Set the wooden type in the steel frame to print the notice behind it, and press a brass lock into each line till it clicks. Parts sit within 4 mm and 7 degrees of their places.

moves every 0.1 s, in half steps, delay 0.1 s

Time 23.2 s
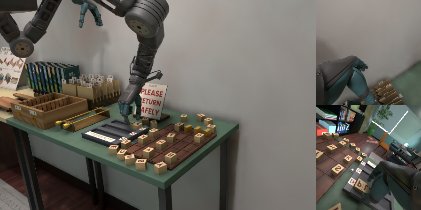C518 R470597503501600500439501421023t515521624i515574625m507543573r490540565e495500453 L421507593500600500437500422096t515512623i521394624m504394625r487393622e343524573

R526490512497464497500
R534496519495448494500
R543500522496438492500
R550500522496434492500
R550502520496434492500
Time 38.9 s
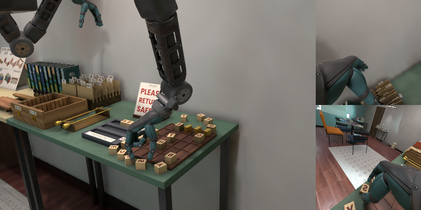C518 R483600434495597475402500517024t515520625i515574625m506543574r490540566e494474412 L421507593500600500437500422096t515512623i521394624m504394625r487393622e343524573

R501516496
R501510498t500506500i500495500
R500506500t500505500i500495500
Rt500505500i500495500
Rt500502500i500499500
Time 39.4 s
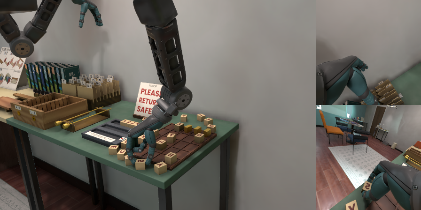C518 R483603433495597475402500517014t515527625i515569626m507543574r490540566e493477413 L421507593500600500437500422096t515512623i521394624m504394625r487393622e343524573

Rt501506498i501495498m500500499r500500499
R500498500t501510497i501491497m500500497r500500497
R500492500t501511496i502488497
R500482500t501511497m500500497r500500497
R500466500m500500497r500500497
R499454502500504500500m500500497
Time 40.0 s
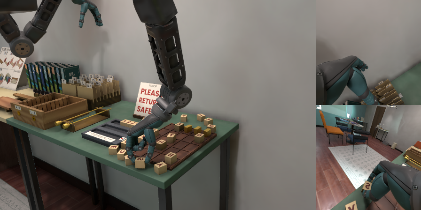C518 R483601433495597475402500517012t515528624i516568625m507544571r490540563e493475412 L421507593500600500437500422096t515512623i521394624m504394625r487393622e343524573

R496454513500512500500m500500497r500500497
R491464529500522500500
R487480548500534500500m500500497r500501497
R481492565500548500500
R477500581499560502500m500500497r500501498
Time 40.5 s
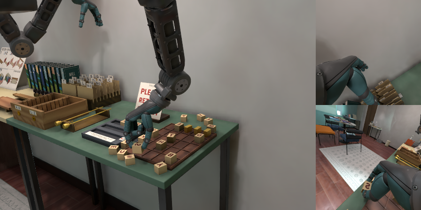C518 R481592439492597475405500532012t515528624i516567625m507544567r490540559e494467410 L421507593500600500437500422096t515512623i521394624m504394625r487393622e343524573

R472502588501566503500
R471500593502570501500
R469500593500572500500m500501499r500501499
R469500593500572500500
R468500595501570498500
